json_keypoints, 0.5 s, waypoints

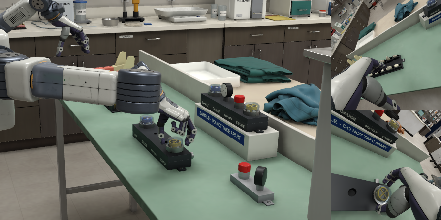R 518 -325 76, 0 0 -100, 78 -63 0, 57, tips 14 10 125, 24 82 126, 6 82 126, -10 41 59, -22 40 54. L 500 229 258, 0 0 -100, -100 0 0, 96, tips 15 12 123, 21 -106 124, 4 -106 125, -13 -107 122, -28 -104 102. Base. Camera -401 -1368 605, 62 73 -30, 77 -64 1
{"right": {"points": [518.0, -325.3, 196.2, 488.4, -301.2, 76.2, 548.1, -349.4, 76.2], "thumb": [14.5, 10.3, 124.7], "index": [24.2, 81.8, 125.7], "middle": [5.7, 82.2, 125.7], "ring": [-9.9, 41.5, 58.9], "little": [-21.7, 40.4, 53.6]}, "left": {"points": [500.3, 228.6, 378.3, 442.2, 228.5, 258.3, 558.2, 228.6, 258.3], "thumb": [15.1, 12.0, 123.1], "index": [21.1, -105.6, 124.2], "middle": [4.0, -106.2, 125.3], "ring": [-12.5, -106.9, 121.5], "little": [-28.1, -104.4, 102.2]}, "base": [0.0, 0.0, 0.000]}

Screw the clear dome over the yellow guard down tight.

{"right": {"points": [550.7, -323.9, 199.2, 519.8, -302.2, 79.2, 581.9, -345.5, 79.2], "thumb": [15.3, 10.8, 124.7], "middle": [6.5, 82.5, 125.7], "ring": [-9.8, 40.5, 65.2], "little": [-21.8, 40.2, 57.8]}, "left": {"points": [500.3, 228.8, 378.3, 442.2, 228.7, 258.3, 558.2, 228.8, 258.2]}, "base": [-0.1, -0.2, 0.000]}
